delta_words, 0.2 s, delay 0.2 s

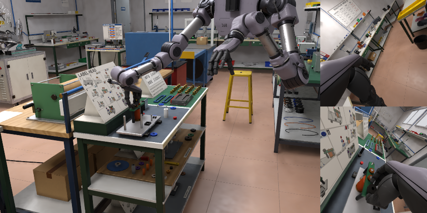R -165 483 1589, 2 100 3, 55 -4 83, 30, tips 16 24 124, 22 69 125, 5 70 125, -12 43 56, -28 40 51. L 241 228 1165, -1 98 -21, 84 12 52, 96, tips 15 12 123, 26 -105 124, 5 -106 125, -16 -106 122, -40 -102 103. Base. Camera 1424, -1 30 95, 100 2 0

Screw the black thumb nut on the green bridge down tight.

R left 1 down 1 near 1 ccw 30 open 3t500499501i500502500m500500500r500499506l501498506 L right 0 B500500500
